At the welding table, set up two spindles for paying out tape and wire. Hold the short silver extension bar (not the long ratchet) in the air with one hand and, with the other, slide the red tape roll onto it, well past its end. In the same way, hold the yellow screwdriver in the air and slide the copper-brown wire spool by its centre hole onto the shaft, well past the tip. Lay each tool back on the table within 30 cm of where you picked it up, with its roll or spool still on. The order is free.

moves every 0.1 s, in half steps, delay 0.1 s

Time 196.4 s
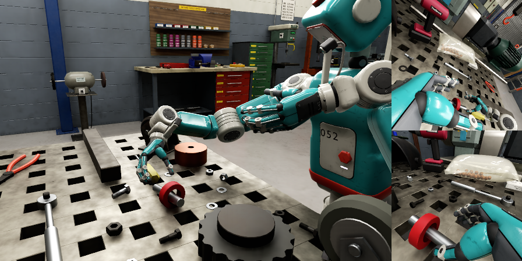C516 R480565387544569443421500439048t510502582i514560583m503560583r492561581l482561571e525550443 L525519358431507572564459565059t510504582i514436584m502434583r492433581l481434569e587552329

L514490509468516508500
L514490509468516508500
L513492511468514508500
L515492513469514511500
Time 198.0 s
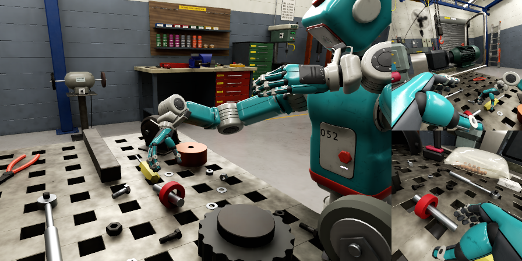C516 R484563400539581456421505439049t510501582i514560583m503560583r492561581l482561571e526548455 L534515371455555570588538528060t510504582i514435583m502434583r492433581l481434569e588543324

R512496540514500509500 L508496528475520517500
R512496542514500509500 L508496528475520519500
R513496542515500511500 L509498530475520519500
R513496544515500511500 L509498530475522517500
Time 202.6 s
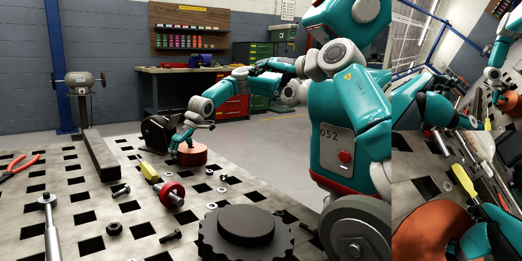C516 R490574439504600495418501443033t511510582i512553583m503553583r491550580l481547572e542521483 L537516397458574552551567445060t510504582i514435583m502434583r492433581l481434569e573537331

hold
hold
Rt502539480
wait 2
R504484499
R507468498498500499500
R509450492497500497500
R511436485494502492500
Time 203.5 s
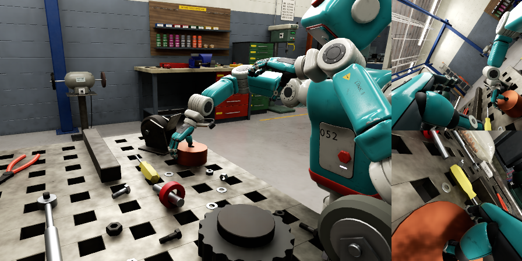C516 R490572438504600495418501443033t510510582i512553583m503553583r491550580l481547572e543519483 L537516397458574552551567445060t510504582i514435583m502434583r492433581l481434569e573537331

R518426470489502484500 L503500499
R526426458484502478500e489512494 L498502499500498500500
R532434454481504475500e488502492 L496502501
R537440451479504474500 L496502501
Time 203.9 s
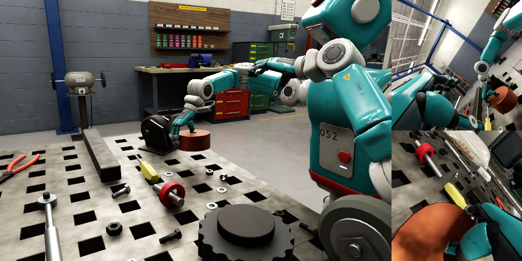C516 R493559432514598487417504444034t508509582i512553583m503553583r491550580l481547572e542517483 L537516397457574551551567446060t510504582i514435583m502434583r492433581l481434569e573537331

R540440450477504474500 L497504501
R544442449475504473500 L499504502
R548448450475504473500m500484496r502493499l500497500 L499504502499498502500
R549452453475504473500
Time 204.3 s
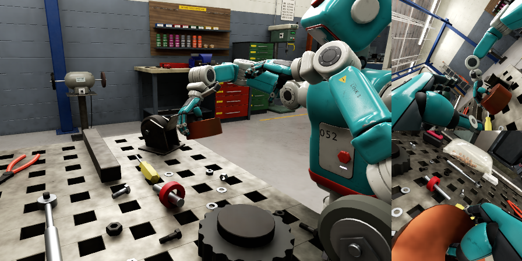C516 R499549422529592473417510445034t506509582i512552583m503553583r491551580l481547572e541514481 L535517397457574551551567446060t510504582i514435583m502434583r492433581l481434569e573538332

R551456454475504473500t510540481i501477493 L503502503500500500500
R554460457475504475500 L505502504
R557464460476504477500 L508502502
R556468464478504478500t511540480m500484495 L508502502
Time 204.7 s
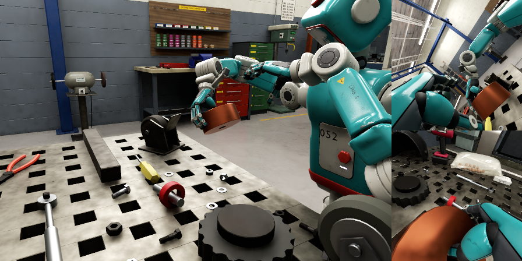C516 R511539410546576454418515445033t505509582i515551583m503553583r492552580l481547572e541512480 L535518397457574551551567446060t510504582i514435583m502434583r492433581l481434569e573538332

R547476471480504483500 L508500502501500498500
R535484482487504487500 L508500502
R519490494494502494500t512541480r500493499
R509494499
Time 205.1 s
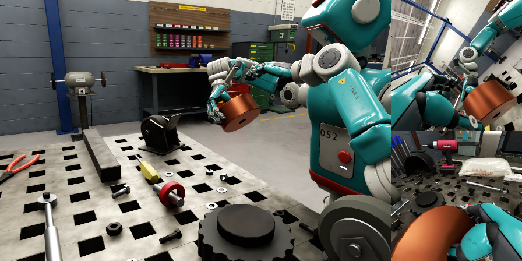C516 R520534403553563443419517444033t505509582i515551583m503553583r492552580l481547572e542513481 L536518398458575551552566446060t510504582i514435583m502434583r492433581l481434569e573539332

hold
R505496504
R505496504503500499500t512541479l501498500
hold
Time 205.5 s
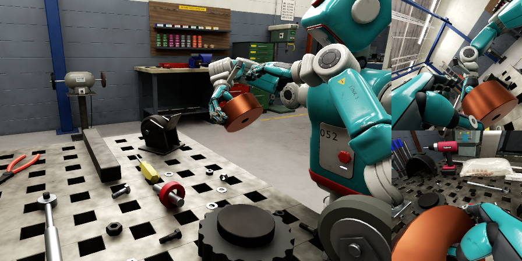C516 R520534403553562442419517444033t506509582i515551583m503553583r492551581l481547572e542513481 L536518398458575551552566446060t510504582i514435583m502434583r492433581l481434569e573539332

hold
L501508504501504504500
Rt512541479 L497518510500506506500
L493526515500506506500
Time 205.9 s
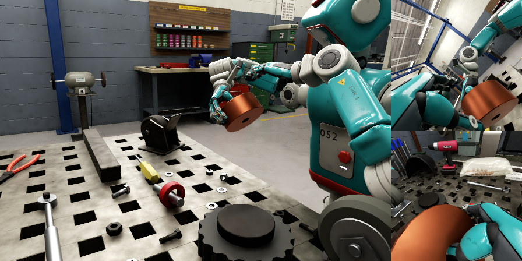C516 R521534403553562442419517444034t507509582i515552583m503553583r492551581l481547572e542513481 L536519398457574552551567446060t510504582i514435583m502434583r492433581l481434569e573539332

L490528518498504506500
L490528518
Rt511541478r500493499l500500499 L490524518t500496500i500502500m500504500r500504500l500501501
R503494503501500496500 L491518514i500502500
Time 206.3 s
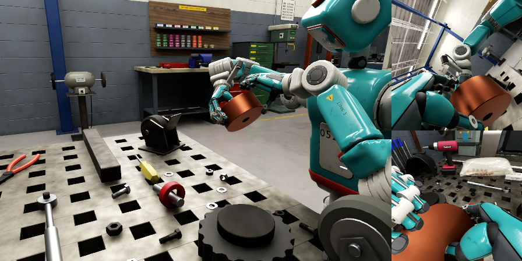C516 R521534403553562442419517444034t509509582i515552583m503553583r492550581l481546572e542513481 L533524402456573552547568444060t510504582i514435583m502434583r492433581l481434569e572544335

L495512509t500496500i500501499m500504500r500504500l500502501
L501506504t500497500i500495499m500504500r500504500l501504502
R506496502t509541479i498476492l501499500 Lt500496500m500504500r500504500
Lm500505500r500504500l500504501
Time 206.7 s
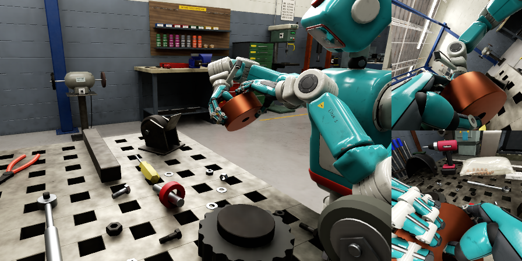C516 R520534403554561442419518444034t511509582i515552583m502553583r491550581l481546571e542513481 L531527404456573552547568444052t510499582i514437584m503439583r492438581l481436570e572546337

Lt500497500m500505500r500504500l500504501
Lt500497500i500499500m500505500r500504500l500505501
Rt505540479r501493498 Lt500497500m500500499r500504500l500501501
Lt500497500r500505500
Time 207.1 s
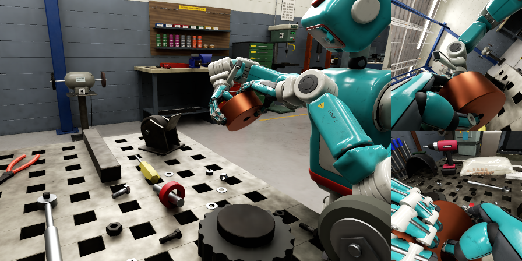C516 R521534403554561442419518444033t513509582i510552582m501552583r491549581l482545572e542513481 L531527404456573552547568444048t510496582i514433583m502443583r492443581l482442572e572546337

Lt500488499i500506501m500504499r500501500l500501500
Lt501475495i500514502m500508499r500501500
Rt504540480r502494499 Lt503465489i500519502m500511499r500504499
L503498499m500512498r500506499l500502501
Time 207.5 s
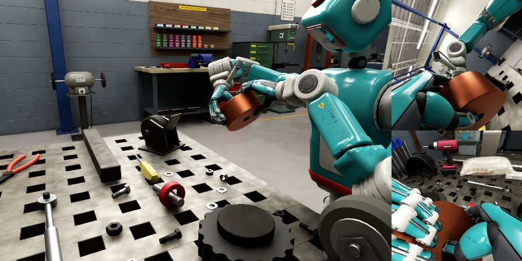C516 R521534403554561442419518444033t512509582i510552582m501552583r491549580l482545572e542513481 L531528404456573552546568443042t510493582i514439584m502443582r492443581l482442572e572546337

Lt503466487i500513499m501515497r500507499l500504501
Lt502465487l500503501
Li499511499l501501500
Rt503540480i504475492r501493498l499500500 Li499510499r500507500
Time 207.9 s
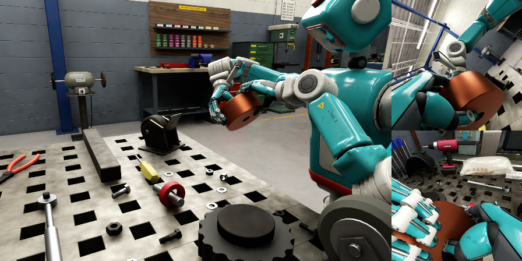C516 R521534403554561442419519444033t512509582i510552582m501552583r491549581l482545572e542513481 L531527404456573552546568443038t511492582i514444584m503444583r492444580l481443572e572546337

R506500502499500502500t501523494i503486498m501492498r501496499
Rt500499500i499500500m500499500r500499500l501500500 Ll500502501
Rt500498500i497502500m499502500r500502500l501502500 L504498499502500501500
Rt500496500i498503500m500504500r500504500l501505500
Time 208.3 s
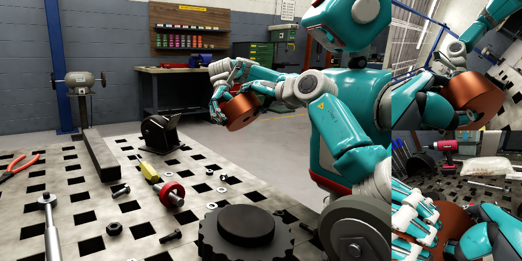C516 R521534403553561442419518444035t511508582i512554583m501553583r491550581l481545572e542513481 L531528404456573552546568443038t511492582i513444584m503444583r491444581l482442572e572546337

Rt500489498i498510499m500510499r500511499l500511501
Rt500490499i501510500m501508500r501511499l500513500 Lt498465487r501506499l501500500
Rt499495500i503504500m501503500r500506499
Ri503497500r500501500l500504499 L503494499t497464486i501509500r501505499l500499500
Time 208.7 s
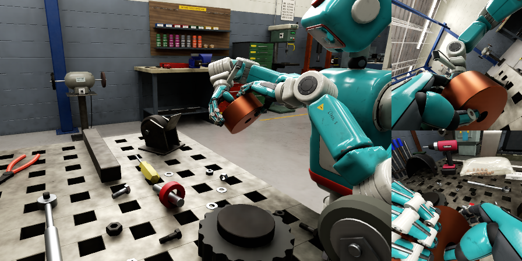C516 R521534403553561442419518444052t510500582i510563583m501561583r491560580l482557572e542513481 L531528404457573553547568444038t514493583i513444584m503446583r491446581l482443573e572547337

Rt500501500i502496500m501498500
Rt501501500
Rt501501500
Rt501501500
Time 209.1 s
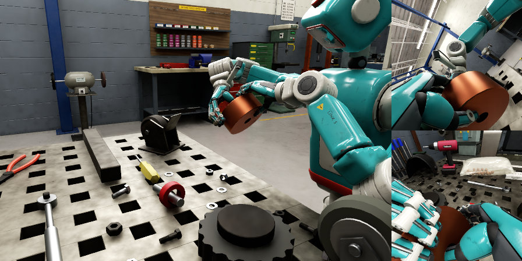C516 R521534403553561442419518444050t509500582i513560583m502560583r491561580l482561571e542513481 L531528404457573553547568444038t512493582i513445584m503445583r492446581l482442572e572547337

hold
Rt502501500
hold
Lt498464486
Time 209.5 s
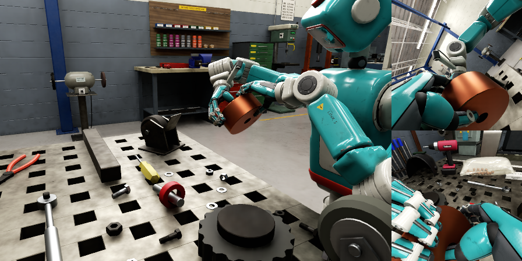C516 R521534403553561442419518444048t510502582i513560583m502560583r491561580l482561571e542513481 L531528404457573553547568444038t511493582i513445584m503445583r492446581l482442572e572547337

hold
hold
R499490510t501499500
R492480518
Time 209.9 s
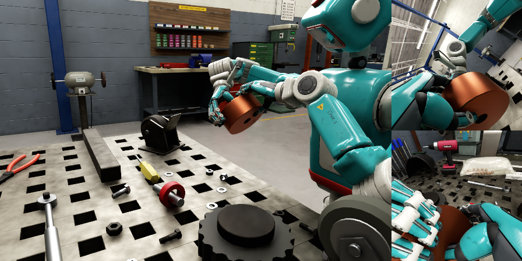C516 R521534403553562442419518444048t510503582i513560583m502560583r491561580l482561571e542513481 L531528404457573553547568444039t510494582i513445584m503445583r492445581l482442572e572547337

R488472523 L504498499496502501500
R486470523t500499500 L503500497491506501500
R487478519502502501500 L501504496484510505500
R490490511504502501500 L498508493477514507500
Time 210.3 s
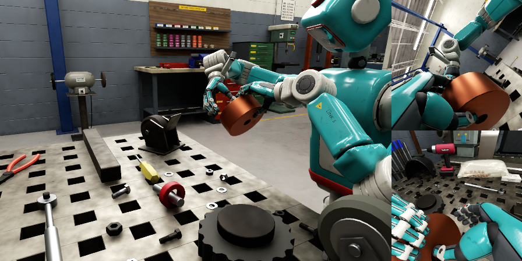C516 R517529407553562442419518444049t510502582i513560583m502560583r491561580l482561571e542515482 L531529404458575550545566439039t509494582i513445584m503445583r492445581l482442572e572546336

R485504508507500504500 L496510492473518506500
R476518509510500509500 L496512492469520505500
R463528509514500515500 L495512490468520506500t501463486i501508499
R455534510517500520500 L491510489468520508500
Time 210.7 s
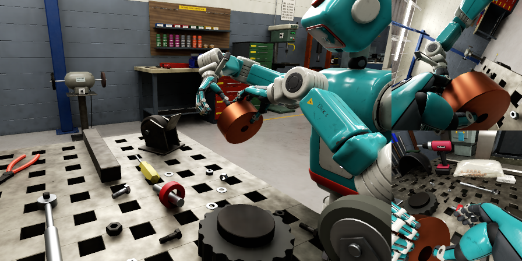C516 R512531409550567445418517446049t510502582i513560583m502560583r491561580l482561571e542513481 L530533402461584539533552421039t509493582i514445584m503445583r492445581l482442572e571540335

R451538509518500521500 L490508486468520506500
R451538509518500521500 L489508484468522506500
R451538507518500521500 L485506480470522507500
R452540505518500521500 L482506477470522507500
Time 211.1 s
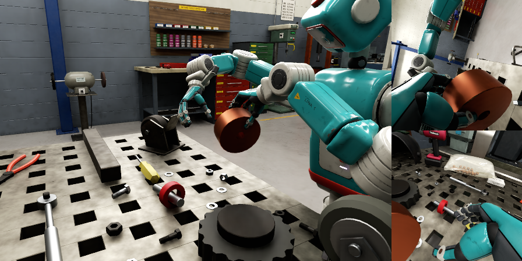C516 R500539411539580455416512448049t510502582i513560583m502560583r491561580l482561571e539508477 L526536399462589525518533408039t510493582i514444584m503445583r492445581l482442572e568535335

R452540505518498521500 L478504476470520507500t502464487i499509500
R453540503519498519500 L477502474470520507500
R453540501519498519500 L476502471471520505500
R454540500519498519500 L473500468471520505500t500465487i500511500m499515495
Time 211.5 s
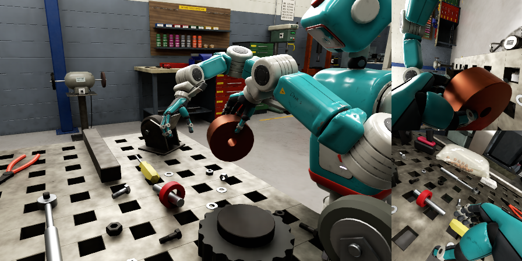C516 R489548412528590467415507448049t510502582i513560583m502560583r491561580l482561571e534505471 L521538394461592511503513401039t512492582i514443584m503444583r492444581l482442572e566531338

R454540500518498521500 L471498467473520506500
R454540498519498519500 L469496465475520505500
R454540498519498519500 L466496462475520505500
R457538496517498518500 L466494462475520505500
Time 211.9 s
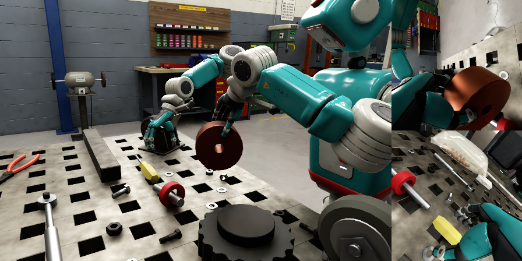C516 R478557412516597480415503447049t510502582i513560583m502560583r491561580l482561571e528505462 L513539386460592499488494401038t512491582i514443584m502444583r492445581l482442572e563527341

R468530496514498515500 L473492468482516505500t498466487i500513499r501507499
R480522498510498509500 L484492478489510503500
R492510498 L496494488493506502500
R503500499501500503500 L503494497497502501500
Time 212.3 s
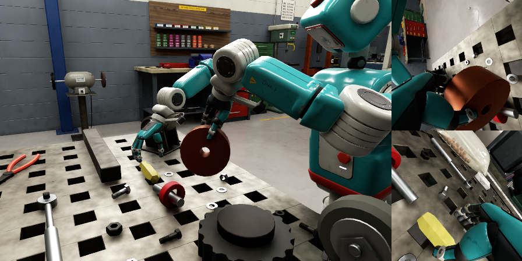C516 R470564412508599489416500446049t510502582i513560583m502560583r491561580l482561571e524508455 L507539380458590493478482404038t512491582i514443584m502444583r492444581l482442572e560522346

hold
R506498500 L506494500
Lt497467487m501516495
hold
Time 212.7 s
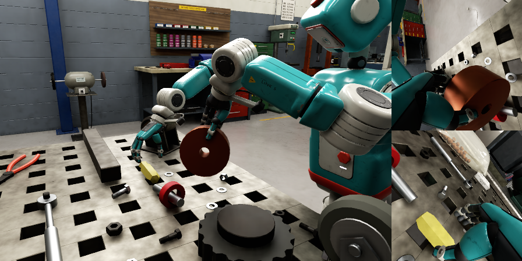C516 R470564412507599489416500446049t510502582i513560583m502560583r491561580l482561571e524508455 L507539380458590492478482404038t512491582i514443584m502444583r492444581l482442572e560522346

hold
R506496500
hold
R507496498
hold
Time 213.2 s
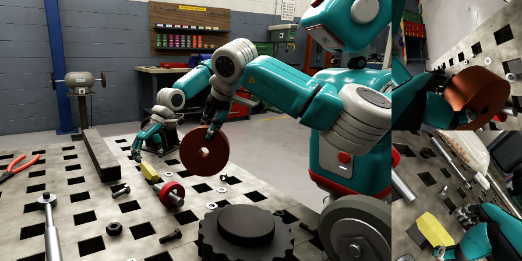C516 R470564412507599489416500446049t510502582i513560583m502560583r491561580l482561571e524508455 L507539380458590492478482404038t511491582i514443584m502444583r492444581l482442572e560522346

hold
hold
R507508498
R508518496
R508528494
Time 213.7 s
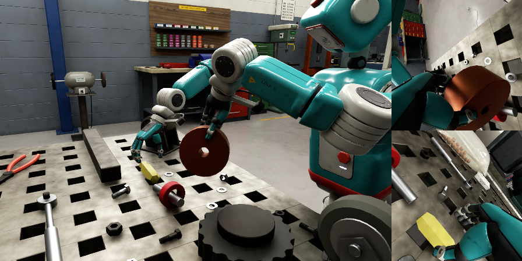C516 R470564412507599489416500446049t510502582i513560583m502560583r491561580l482561571e523509454 L507539380458590492478482404038t511491582i514443584m502444583r492444581l482442572e560522346

R506530494
R508532496
R508528496t500505500i500496500m500495500r500495500l500496501
R508522496l500495501 Lt497467487
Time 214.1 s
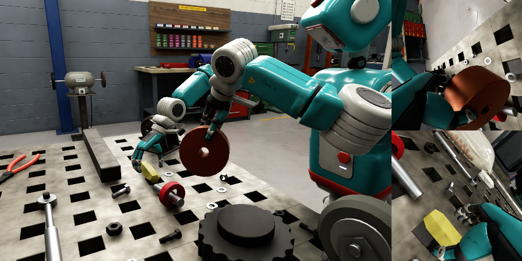C516 R470571411507599489416500446049t510502582i513560583m502560583r491561580l482561571e522511453 L507539380458590492478482404038t511491582i514443584m502444583r492444581l482442572e560522346

R507514498t500505500i500496500m500495500r500495500l500494500
R507506498t500505500i500495500m500495500r500495500l500496500
Rt500505500m500495500r500495500l500496500
Rt499504500i500495500m500494500r500495500l500495500
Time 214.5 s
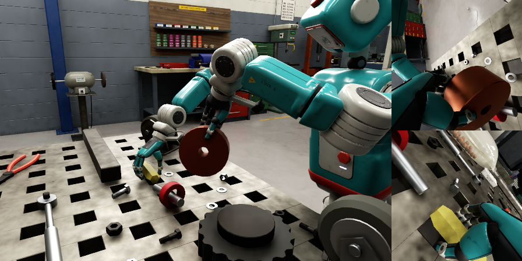C516 R471575410507599489416500446037t510507582i513555583m502554583r491555580l482554572e521513452 L507539380458590492478482404038t510491582i514443584m502443583r492444581l482442572e560522346

Rt499504500i500495500m500494500r500495500
Rt500504500i500495500m500494500r500495500l500496500
Rt500499500i500499500m500494500r500495500l500495500
Rt501507499i500497499m500498499r500495500
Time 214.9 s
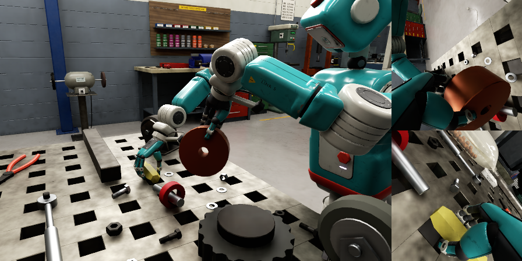C516 R471575410507599489416500446028t510510582i513550583m502548583r491548580l482549572e521513452 L507539380458590492478482404038t510491582i514443584m502443583r492444581l482442572e560522346

Rt501515497i500494499m500498498
Rt501521495i500491498m500498498
Rm500496498r501497499l500499500
Rt499517496i500489498m501494499r501496499l500498500
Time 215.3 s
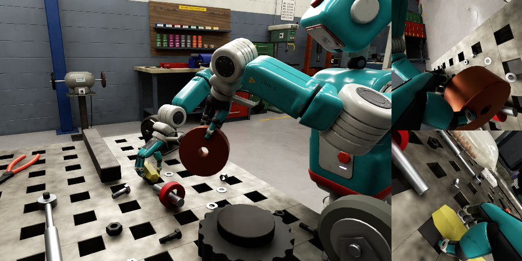C516 R471575410507599489416500446025t511513582i513549583m502547583r491546581l482545572e521513452 L507539380458590492478482404038t510491582i514443584m502443583r492444581l482442572e560522346

Ri500489498m501494499r501496499l501497499 Lt500467487m501517494r500507499
hold
Rt499515496i500491498l501497500
Rm500496499r500497499l501498500
hold
